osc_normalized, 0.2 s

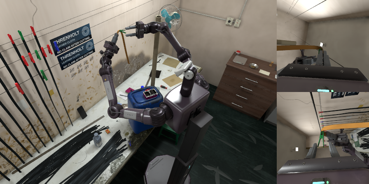R 594 62 1139, 31 95 1, 0 1 -100, 40. L 636 127 1117, 31 -71 63, -1 66 75, 2. Base. Camera -390 776 1706, 55 -46 -69, -64 -77 1

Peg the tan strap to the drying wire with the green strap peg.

[-0.042, -0.086, -0.003, 0.000, 0.000, 0.000, 0.27, -0.002, -0.001, 0.000, 0.000, 0.000, 0.000, 0.61, 0.000, 0.000, 0.000]
